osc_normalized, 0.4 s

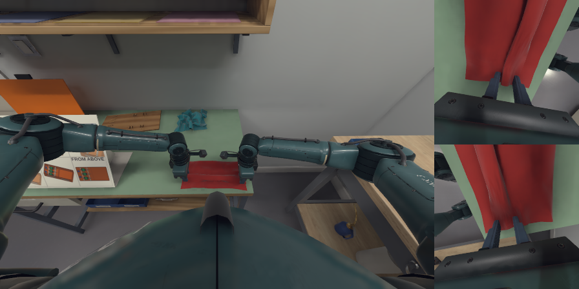R 422 -107 15, 0 1 -100, 100 0 0, 28. L 432 137 15, 1 1 -100, -100 0 -1, 27. Base. Head 0 48. Camera 108 0 576, 67 0 -74, 0 -100 0

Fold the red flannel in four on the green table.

[-0.029, 0.000, 0.000, 0.000, -0.004, -0.001, 0.36, -0.031, 0.001, 0.000, 0.000, 0.000, 0.000, 0.36, 0.000, 0.000, 0.000, 0.000, 0.000]
